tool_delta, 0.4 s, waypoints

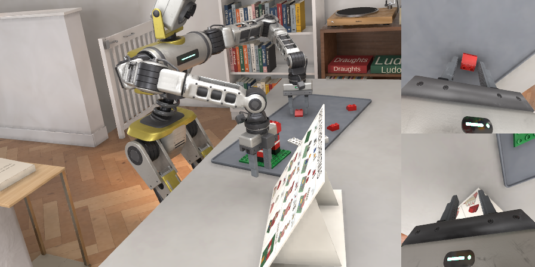R 94 635 1214, 0 100 0, 73 0 68, 46. L 309 692 1784, 0 100 0, -97 0 24, 46. Base. Camera 717, -5 38 92, 99 13 0

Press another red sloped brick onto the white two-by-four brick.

L500500500499501500454 B500500500
